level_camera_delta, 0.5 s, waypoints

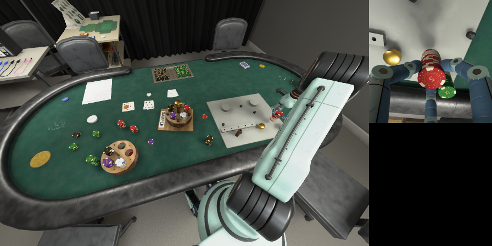R 591 608 488, 0 100 0, 99 0 -11, 33, tips 0 -23 146, 21 13 146, -22 14 146. Base. Camera 1477, 0 83 56, 100 0 0

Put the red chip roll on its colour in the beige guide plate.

R494478498500500500485t500529483i464479473m536477472 B500500500
